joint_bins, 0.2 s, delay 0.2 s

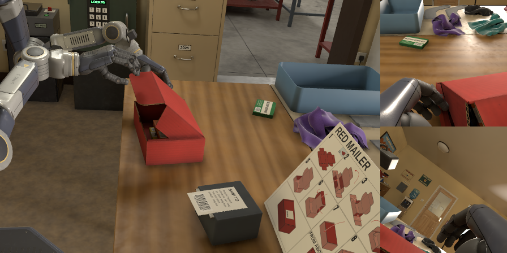R joints 51 33 -115 119 -54 -69 77, 467 -28 219, 78 9 -62, 62 7 78, 28, tips 15 26 124, 21 68 126, 4 69 125, -13 69 121, -28 72 109. L joints 37 22 -46 93 30 -63 35, 553 111 90, 7 -58 -81, -98 -20 6, 47, tips 16 -16 124, 22 -77 125, 4 -78 126, -12 -78 121, -28 -80 109. Torso joints 608. Base. Camera 447 -1111 675, 16 86 -49, 99 -13 9

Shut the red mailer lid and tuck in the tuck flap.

125 129 112 97 84 112 171 75 128 128 128 128 128 128 128 128 128 128 128 128 128 128 128 128 128 128 127 128 129 128 125 128 128 128 128 128 128 128 128 128 128 128 128 128 128 128 128 128 128 128
